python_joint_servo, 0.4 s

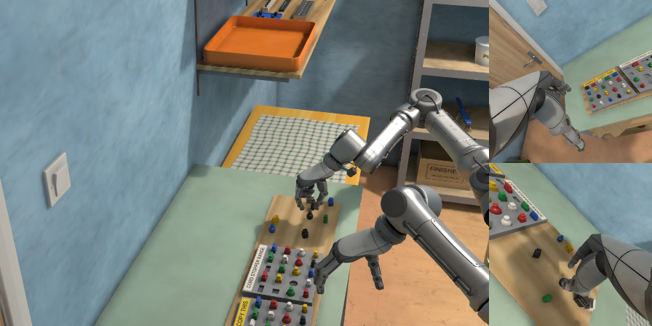R joints 63 92 -64 132 62 -60 63, 581 -352 65, 0 0 -100, 100 6 0, 14, tips 15 30 134, 16 73 135, 7 47 80, -11 44 71. L joints 105 82 -67 106 -88 85 -131, 549 245 279, 0 0 -100, -100 0 0, 104, tips 9 10 133, 25 -112 135, 6 -113 135, -11 -113 131. Torso joints 501. Base. Camera 751 1284 1164, 2 -86 -50, -100 -2 1
right.servo_j([1.107, 1.611, -1.113, 2.300, 1.085, -1.041, 1.094])
right.gripper.move(0.014)
right.move_thumb(0.015, 0.030, 0.134)
right.move_index(0.016, 0.073, 0.135)
right.move_middle(0.007, 0.047, 0.080)
right.move_ring(-0.011, 0.044, 0.071)
left.servo_j([1.827, 1.434, -1.172, 1.850, -1.543, 1.488, -2.282])
left.gripper.move(0.104)
left.move_thumb(0.009, 0.010, 0.133)
left.move_index(0.025, -0.112, 0.135)
left.move_middle(0.006, -0.113, 0.135)
left.move_ring(-0.011, -0.113, 0.131)
torso.move(0.501)
base.move(0.000, 0.000, 0.000)

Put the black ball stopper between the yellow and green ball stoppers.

right.servo_j([1.078, 1.651, -1.117, 2.293, 1.093, -0.989, 1.043])
right.move_index(0.016, 0.072, 0.135)
left.servo_j([1.828, 1.433, -1.173, 1.850, -1.544, 1.489, -2.282])
